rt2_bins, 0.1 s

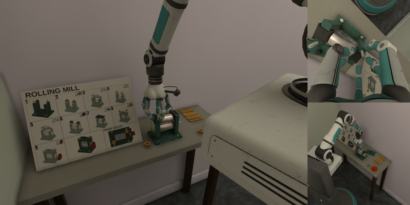R 577 -49 940, -9 3 -99, 50 87 -2, 44, tips 0 -24 147, 35 -11 147, 15 22 147, -23 32 147, -41 -13 147. Base. Camera 45 405 1364, 68 -57 -46, -64 -77 0

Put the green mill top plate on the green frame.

0 128 128 132 128 128 128 184 128 128 128 128 128 128 128 128 128 128 128 128 128 128 128 128 128 128
